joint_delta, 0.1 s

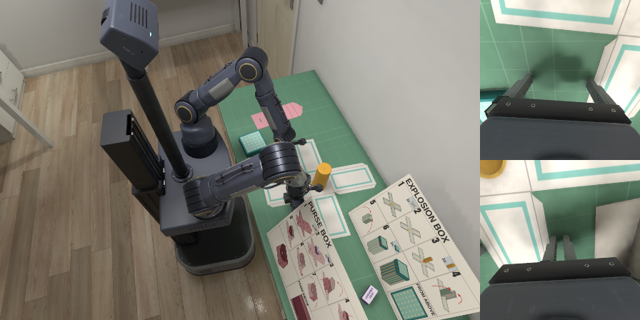R joints -5 45 -6 116 -46 27 43, 403 -194 13, 0 -5 -100, 0 -100 5, 13. L joints -32 57 -8 106 -27 31 52, 402 24 15, 0 5 -100, 0 -100 -5, 109. Torso joints 536. Base. Camera 172 -635 1154, 4 53 -85, 98 -17 -6

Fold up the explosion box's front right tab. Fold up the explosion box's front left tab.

R495503501500501499504501 L495504502494502503504499 B500500500
